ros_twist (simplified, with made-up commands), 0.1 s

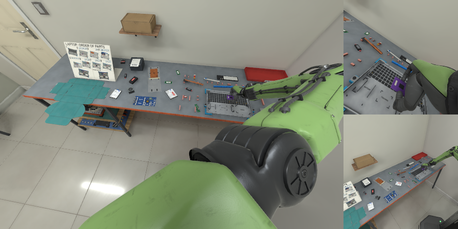R 326 -657 128, 7 1 -100, 76 -64 5, 19, tips 17 23 106, 17 69 108, 6 44 69, -10 41 62. Base. Camera 100 -37 767, 44 -27 -85, -53 -85 0

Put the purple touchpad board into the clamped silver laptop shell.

twist: {linear: {x: 0.038, y: 0.012, z: -0.012}, angular: {x: 0.00, y: 0.03, z: -0.01}}
gripper: {position: 0.016}
thumb: {thumb_x: 0.000, thumb_y: 0.000, thumb_z: 0.000}
index: {index_x: 0.000, index_y: 0.000, index_z: 0.000}
middle: {middle_x: 0.000, middle_y: 0.000, middle_z: 0.000}
ring: {ring_x: 0.000, ring_y: 0.000, ring_z: 0.000}
cmd_vel: {linear: {x: 0.007, y: 0.000}, angular: {z: 0.01}}
